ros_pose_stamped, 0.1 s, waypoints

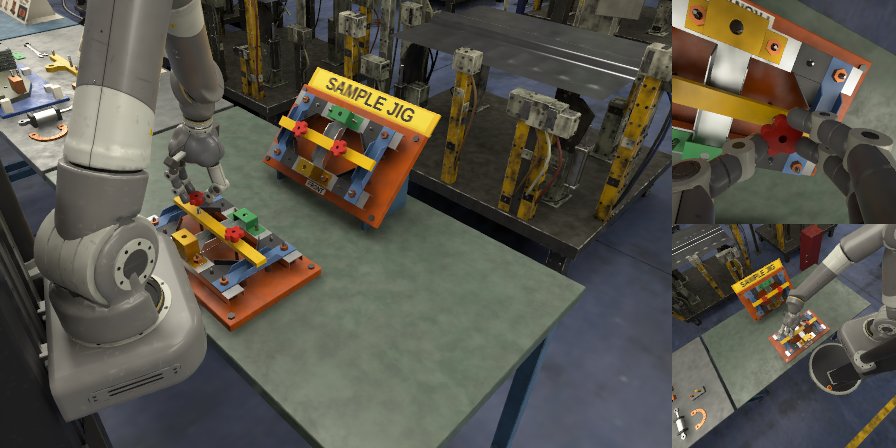R 264 434 142, -10 18 -98, -59 78 20, 25, tips 0 -28 175, 30 11 178, 0 21 178, -30 94 177. Base. Camera 105 -615 812, 35 72 -60, 90 -43 1
pose: {position: {x: 0.2637, y: 0.4339, z: 0.1418}, orientation: {x: 0.317, y: -0.943, z: -0.100, w: 0.017}}
gripper: {position: 0.0254}
thumb: {thumb_x: 0.0000, thumb_y: -0.0276, thumb_z: 0.1752}
index: {index_x: 0.0303, index_y: 0.0114, index_z: 0.1780}
middle: {middle_x: 0.0000, middle_y: 0.0211, middle_z: 0.1777}
ring: {ring_x: -0.0303, ring_y: 0.0939, ring_z: 0.1767}
base: {forward: 0.0000, left: 0.0000, turn_left: 0.000}

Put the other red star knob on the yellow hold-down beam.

pose: {position: {x: 0.2623, y: 0.4331, z: 0.1288}, orientation: {x: 0.317, y: -0.944, z: -0.094, w: 0.018}}
gripper: {position: 0.0100}
thumb: {thumb_x: 0.0000, thumb_y: -0.0125, thumb_z: 0.1701}
index: {index_x: 0.0303, index_y: -0.0011, index_z: 0.1732}
middle: {middle_x: 0.0000, middle_y: 0.0078, middle_z: 0.1733}
ring: {ring_x: -0.0303, ring_y: 0.0944, ring_z: 0.1759}
base: {forward: 0.0000, left: 0.0001, turn_left: 0.000}
